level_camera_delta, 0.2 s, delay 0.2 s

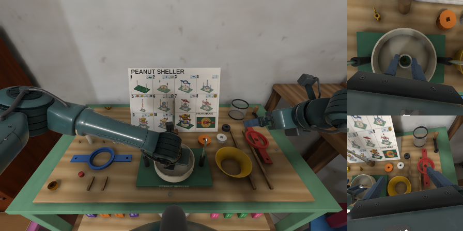R 286 314 346, -13 73 67, 98 0 18, 110. L 2 484 320, 8 90 42, 98 0 -20, 33. Base. Head 0 40. Camera 549, 0 64 77, 100 0 0

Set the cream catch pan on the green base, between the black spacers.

R500500500 L500513500500500500498 B500500500 E500500
